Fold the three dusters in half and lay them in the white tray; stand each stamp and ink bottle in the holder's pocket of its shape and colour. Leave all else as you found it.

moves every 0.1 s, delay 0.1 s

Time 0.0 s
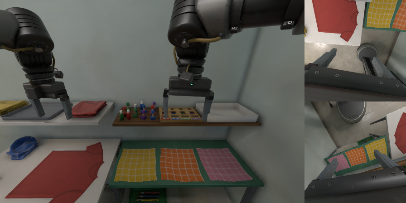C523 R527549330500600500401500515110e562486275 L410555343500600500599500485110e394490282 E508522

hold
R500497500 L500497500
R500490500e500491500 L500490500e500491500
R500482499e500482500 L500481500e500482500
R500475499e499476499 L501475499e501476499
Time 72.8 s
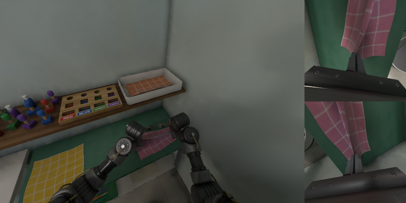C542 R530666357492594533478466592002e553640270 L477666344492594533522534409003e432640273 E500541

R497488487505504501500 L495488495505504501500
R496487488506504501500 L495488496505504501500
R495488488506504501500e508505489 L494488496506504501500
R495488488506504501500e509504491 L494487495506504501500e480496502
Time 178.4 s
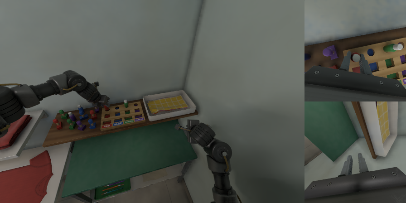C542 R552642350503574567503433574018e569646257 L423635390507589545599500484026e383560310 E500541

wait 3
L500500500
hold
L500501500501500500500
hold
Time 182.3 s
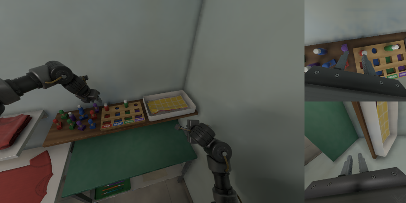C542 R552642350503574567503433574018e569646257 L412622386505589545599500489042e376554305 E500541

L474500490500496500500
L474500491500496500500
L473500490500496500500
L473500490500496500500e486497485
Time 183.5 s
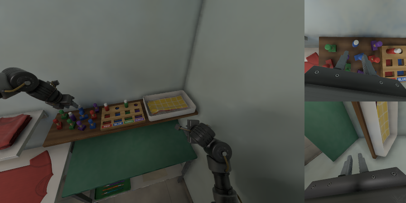C542 R552642350503574567503433574018e569646257 L379623374498589546600500504042e359554287 E500541

L486508495
L490506496
L495504497
L498502499
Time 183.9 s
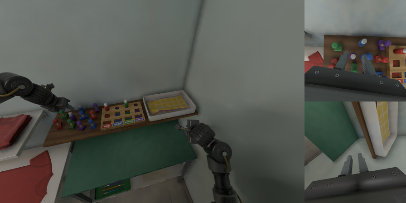C542 R552642350503574567503433574018e569646257 L374626372498589546600500505042e356556283 E500541

hold
hold
hold
L500502500
L500505500
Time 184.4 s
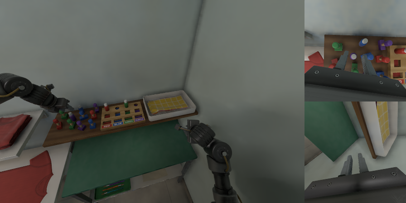C542 R552642350503574567503433574018e569646257 L374626372498589546600500505042e356556283 E500541

L500509499
L500512500
L500513500
L500513500
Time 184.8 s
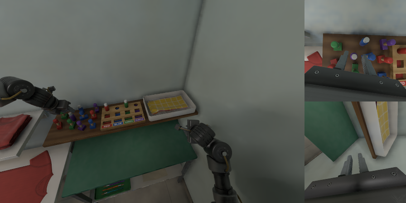C542 R552642350503574567503433574018e569646257 L373631372498589546600500505042e356558283 E500541

L501512500
L500512500
L500513500e502503503
L500512500
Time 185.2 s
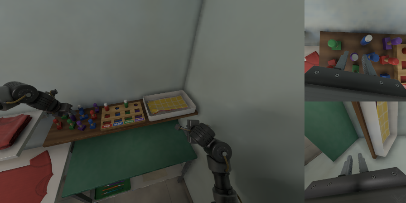C542 R552642350503574567503433574018e569646257 L373636372498589546600500505042e356560283 E500541

L501510500500500500500
L500509499
L500507500
L500504500
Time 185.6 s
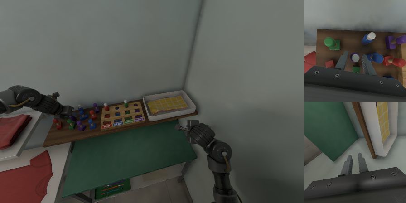C542 R552643350503574567503433574018e569646257 L373640372498589545600500505042e357562284 E500541

L500502500
hold
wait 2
L500499500500500500495
hold
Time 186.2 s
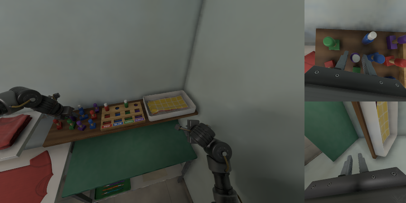C542 R552643350503574567503433574018e569646257 L373641372498589545600500505042e357562284 E500541

L500500500500500500495
L500500499500500500495
hold
hold
hold
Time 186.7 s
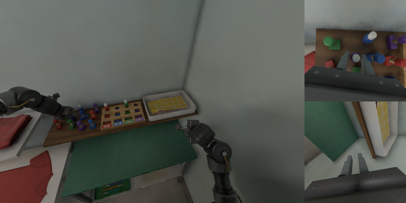C542 R552643350503574567503433574018e569646257 L373641372498589545600500505037e357562284 E500541

hold
L501500500500500500495
hold
L500500500500500500495
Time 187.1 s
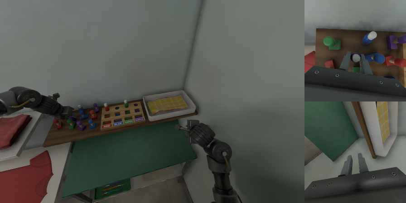C542 R552643350503574567503433574018e569646257 L373641372498589545600500505027e357562284 E500541

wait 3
L500500500500500500495
hold
L501500500500500500504
hold
hold
L500494500
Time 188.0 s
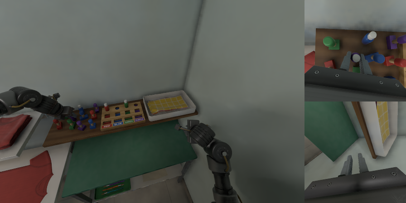C542 R552643350503574567503433574018e569646257 L374641372498589545600500505026e357562284 E500541

L500488500
L500480500
L501475500
L501472500
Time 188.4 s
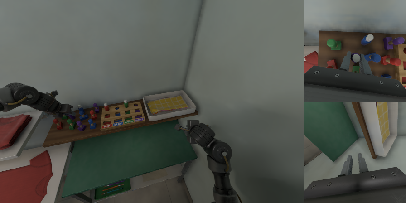C542 R552643350503574567503433574018e569646256 L373636372498589546600500505026e357561283 E500541

L502473500
L506473502
L510475503499501500500e505486507
L515480505499502500500e506489508
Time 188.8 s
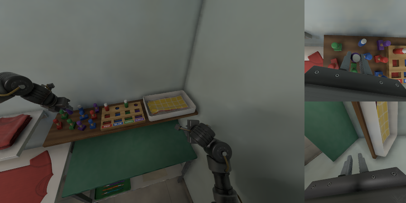C542 R552642350504574567503433574018e569646257 L375624372498589546600500505026e356556283 E500541

L519486506500503500500e507492510
L524491508500504500500e508496511
L527494508500505500500e510495513
L527496509500504500500
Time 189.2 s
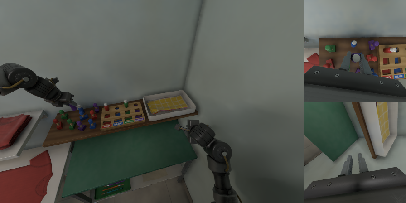C542 R552642350504574567503433574018e569646257 L383619375500589545600500500026e359552287 E500541

L527498508500504500500
L526499508500503500500
L526500508500503500500
L526500508
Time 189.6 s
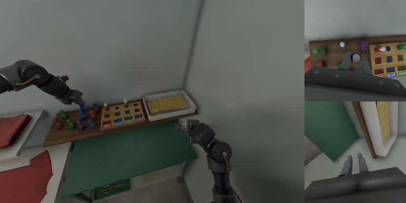C542 R552642350503574567503433574018e569646257 L394618378502589545600500495026e364551293 E500541

L526500508500502500500
L526500508500503500500
L526499508
L526499508500502500500
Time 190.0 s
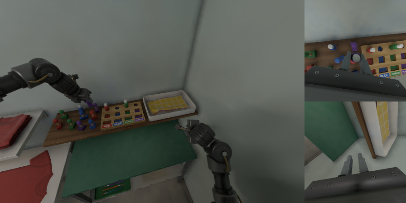C542 R552642350504574567503433574018e569646257 L405618382504589545600500492026e369551299 E500541

L526500508
L527500508500502500500
L526500508501502500500
L526500508e517496513
